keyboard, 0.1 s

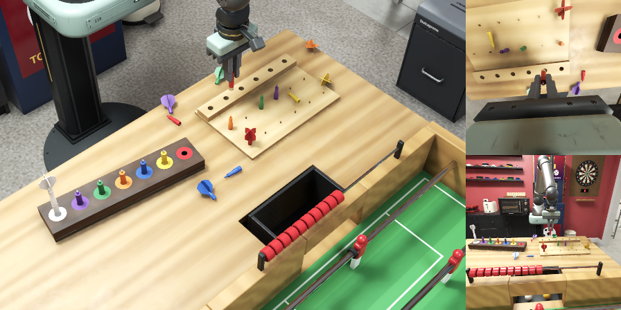R 13 1018 1121, 0 100 0, -75 0 -66, 10. Base. Camera 1130, 1 76 65, 100 -1 0

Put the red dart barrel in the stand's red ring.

> a13 r3 s23 e1 x10
